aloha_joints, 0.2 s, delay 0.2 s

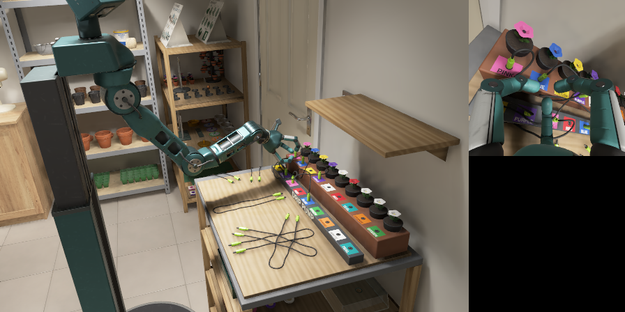R joints -12 29 80 25 -56 80, 721 122 132, 80 -17 -57, -11 -98 13, 26, tips 0 -22 137, 19 11 136, -18 11 137. Torso joints 715. Base. Camera 115 -1185 808, 23 87 -43, 96 -28 -5
[-0.201, 0.514, 1.396, 0.442, -0.982, 1.396, 0.18, 0.000, -0.022, 0.137, 0.019, 0.011, 0.136, -0.018, 0.011, 0.137, 0.715, 0.000, 0.000, 0.000]

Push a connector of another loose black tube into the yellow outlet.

[-0.215, 0.471, 1.509, 0.409, -1.041, 1.446, 0.18, 0.000, -0.022, 0.136, 0.019, 0.011, 0.136, -0.018, 0.010, 0.137, 0.715, 0.000, 0.000, 0.000]
